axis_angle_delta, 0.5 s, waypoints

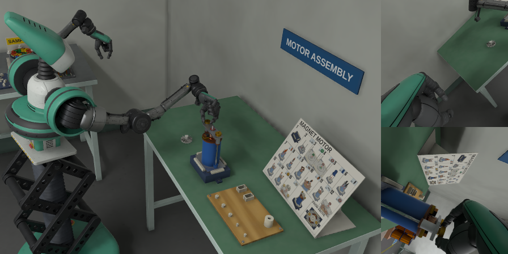R 546 -455 230, -76 -57 -33, 60 -80 -1, 9, tips 15 30 124, 15 62 125, 7 45 63, -10 43 56, -22 41 51. L 411 183 338, -1 0 -100, -91 42 1, 8, tips 15 -31 124, 15 -63 126, 7 -44 74, -10 -40 66, -22 -39 59. Base. Camera -488 -1546 1161, 55 64 -54, 77 -63 3

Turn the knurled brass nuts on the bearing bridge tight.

right position: 0.1 0.0 0.0; rotation: 0.06 0.03 -1.00 6.4; gripper: 0.0; thumb: 0.7 4.1 -2.1; index: 0.9 -4.0 -2.2; ring: 0.0 0.0 0.0; little: 0.0 0.0 0.0
left position: 0.0 0.0 0.0; gripper: 0.7; thumb: 0.0 0.0 0.0; index: 0.0 0.1 -0.1; middle: 0.0 0.0 0.0; ring: 0.0 0.0 0.0; little: 0.0 0.0 -0.1
base: 0.0 0.0 0.0
